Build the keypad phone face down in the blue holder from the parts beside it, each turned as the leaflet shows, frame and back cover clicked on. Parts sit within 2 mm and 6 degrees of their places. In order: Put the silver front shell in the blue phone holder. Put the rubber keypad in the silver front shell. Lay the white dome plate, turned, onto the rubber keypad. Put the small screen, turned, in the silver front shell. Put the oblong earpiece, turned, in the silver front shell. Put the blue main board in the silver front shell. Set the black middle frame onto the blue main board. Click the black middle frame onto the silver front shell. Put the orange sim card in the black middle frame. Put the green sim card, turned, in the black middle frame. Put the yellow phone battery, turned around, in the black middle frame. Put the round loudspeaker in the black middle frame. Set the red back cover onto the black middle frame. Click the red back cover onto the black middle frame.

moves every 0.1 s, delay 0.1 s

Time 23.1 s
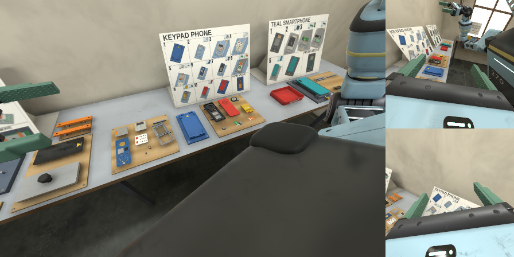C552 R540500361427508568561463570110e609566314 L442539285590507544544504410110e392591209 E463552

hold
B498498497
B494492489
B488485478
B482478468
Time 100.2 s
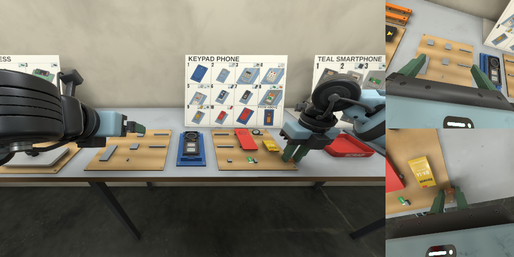C535 R574584316500600499600500499026e624544260 L446559323501567574600500499110e372536265 E500535

hold
R500500501
R500497500
R499493500
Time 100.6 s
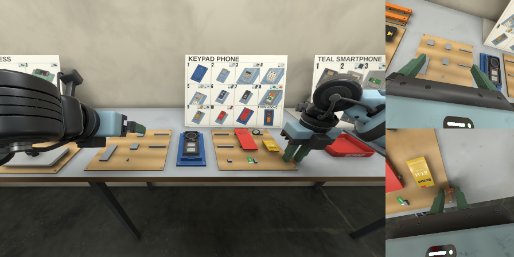C536 R575584316500600499600500499026e624544260 L446559323501567574600500499110e372536265 E500535

R499490500500500500508
R499492500
R500495500
R500497500
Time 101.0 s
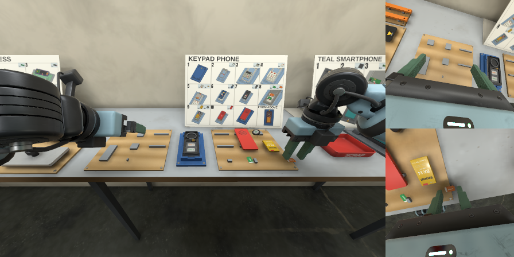C536 R574581316500600499600500499034e623543260 L446559323501567574600500499110e372536265 E500535

hold
hold
hold
R500494500501498500500
R500489501503494500500
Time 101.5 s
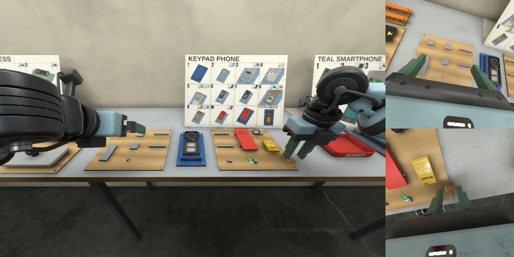C536 R574580316500600499600500499034e623543260 L446559323501567574600500499110e372536265 E500535

R499489501507488500500
R499493501510481501497
R500495501512476503500
R500497500513475504500
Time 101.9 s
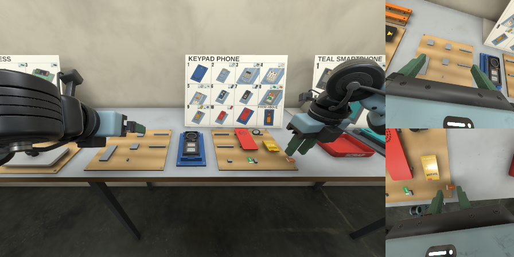C536 R574576317498599510598500521031e627543256 L446559323501567574600500499110e372536265 E500535

R499498500513474505500e515503478
R499498500513473506500
R499498500512472508500
R500499499511473510500
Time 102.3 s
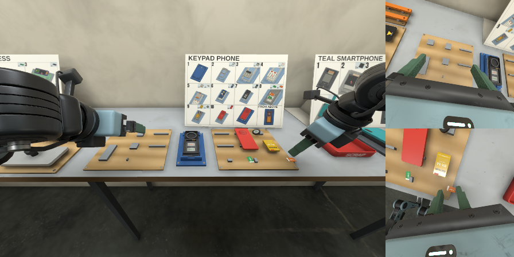C536 R574574316482595526582500557031e633544246 L446558323501567574600500499110e372536265 E500535

R500500499510473511500
R500500499509473511500
R500500499508473511500
R501500500506474512500
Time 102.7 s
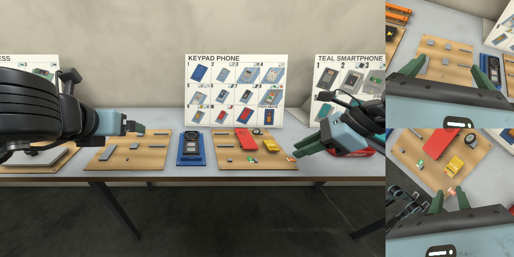C536 R574574316457586526553501585031e636548238 L446558323501567574600500499110e372536265 E500535

R501500500505474513500
R501501500504474513500
R501502499503477512500e496505509
R501503499502482510500
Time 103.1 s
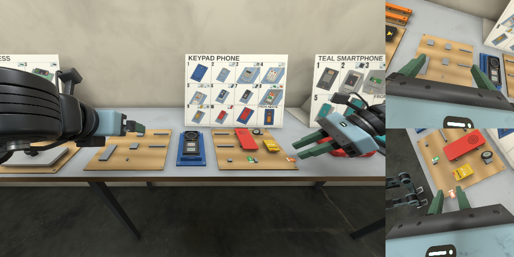C536 R574574316434574511518501598031e636551240 L446558323501567574600500499110e372536265 E500535

R501505500501488506500
R501507500500493503500
R500505500
hold
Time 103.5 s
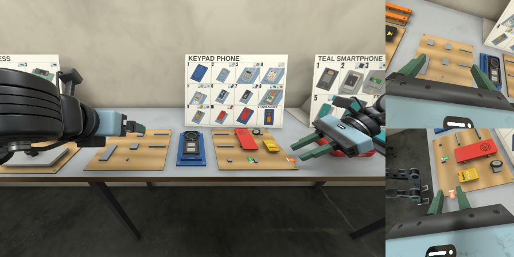C536 R575577316427568501502501600031e634553242 L446559323501567574600500499110e372536265 E500535

R500500500500500500500
R500500500
R500501500500500500496
R500506500
R500510501
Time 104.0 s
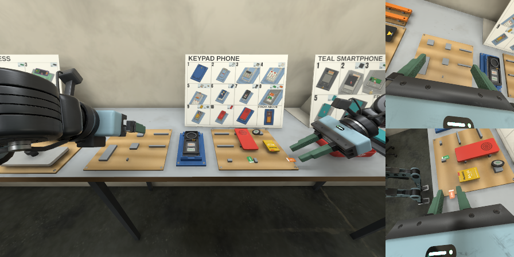C536 R574577316427568501502501600027e634553242 L446559323501567574600500499110e372536265 E500535

R500511501
R500510501
R500508500
R500505500
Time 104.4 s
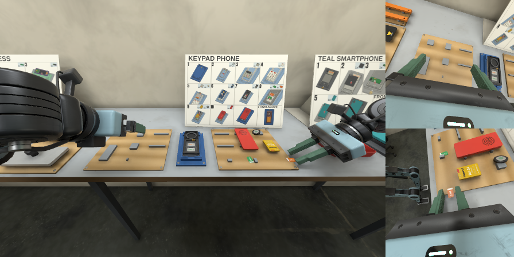C536 R574582316427568501502501600027e634554242 L446559323501567574600500499110e372536265 E500535

hold
hold
hold
R500500500500500500485
hold
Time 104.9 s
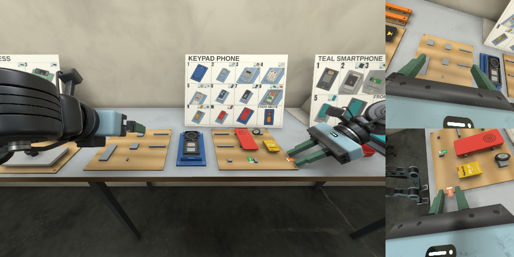C536 R574583316427568501502501600027e634555242 L446559323501567574600500499110e372536265 E500535

hold
hold
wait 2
R500495500
R500489500
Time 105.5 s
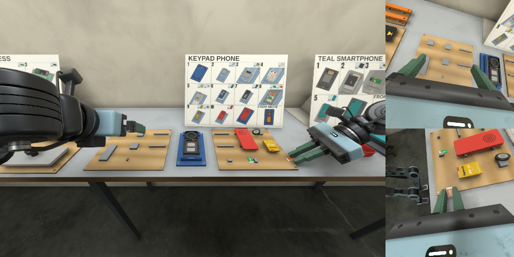C536 R574582316427568501502501600015e634554242 L446559323501567574600500499110e372536265 E500535

R497485500
R492485501
R478487503
R464488506e491496518
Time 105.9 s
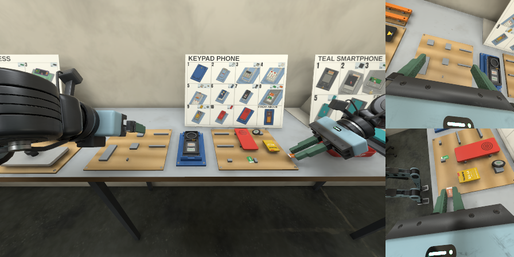C536 R572576317427568501502501600015e633553245 L446559323501567574600500499110e372536265 E500535

R452490508e488496522
R447493508
R445495508
R445496508
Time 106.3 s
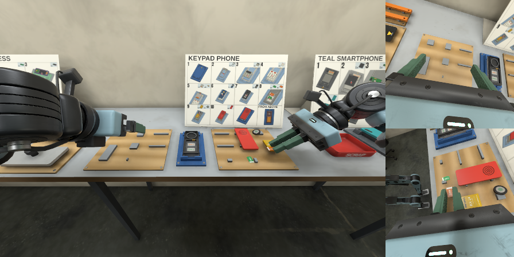C536 R551573320427568500502501600015e627552256 L446559323501567574600500499110e372536265 E500535

R445497508
R445497508e474496529
R444497509
R445498508
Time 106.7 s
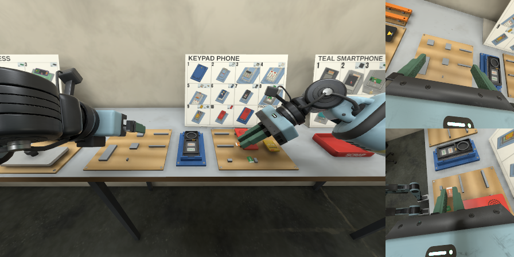C536 R528571324427568500501501600015e615551269 L446559323501567574600500499110e372536265 E500535

R445499508
R447499508
R455501507
R465502506e474496515
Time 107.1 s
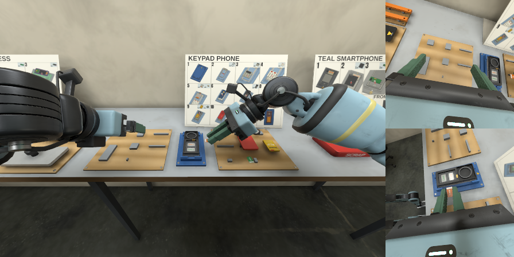C536 R504571327427568500501501600015e600551280 L446559323501567574600500499110e372536265 E500535

R477504504e485497508
R487505502
R495505501
hold
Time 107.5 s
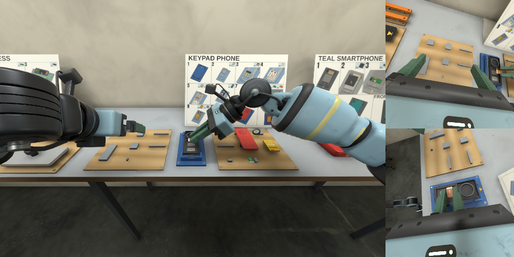C536 R496573329427568501502501600015e595550282 L446558323501567574600500499110e372536265 E500535

R500500500
hold
hold
R501502500
R501504500500501499500
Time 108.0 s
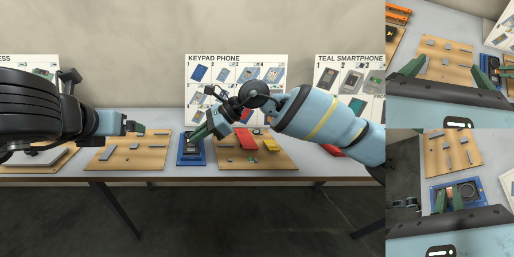C536 R496573329427568501502501600015e595550282 L446558323501567574600500499110e372536265 E500535

R500505500
hold
hold
hold
